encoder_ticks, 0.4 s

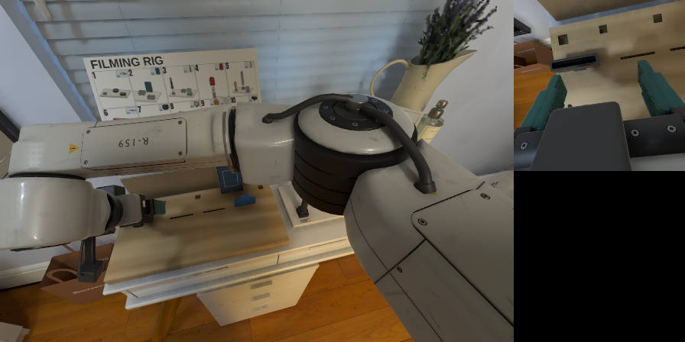R joints -14 91 -96 82 -123 79 -96, 757 484 884, 55 16 -82, 29 -96 0, 90. Torso joints 333. Base. Head 4 44. Camera 524 201 1258, 71 5 -70, 7 -100 0
1888,3080,959,2976,644,2950,954,90,333,0,0,2048,2091,2551

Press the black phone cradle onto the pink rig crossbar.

1810,3052,952,2867,627,2921,937,94,334,0,0,2048,2092,2552
